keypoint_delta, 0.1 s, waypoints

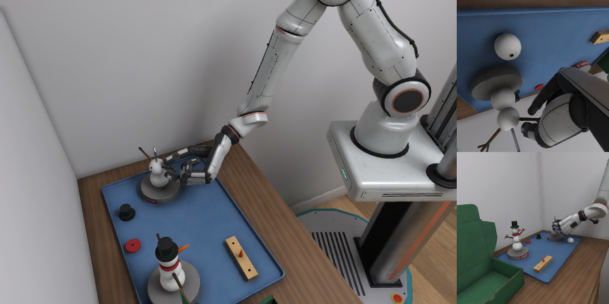R -165 683 681, -99 5 -9, 10 70 -71, 7, tips 21 46 177, 22 86 178, 9 62 102, -14 57 90, -31 56 83. Base. Camera 814, 1 67 74, 100 -1 0

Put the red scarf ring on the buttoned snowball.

R510500501499497501501503495t500500500i500500500m500500503r500500503l501500502 B500500500
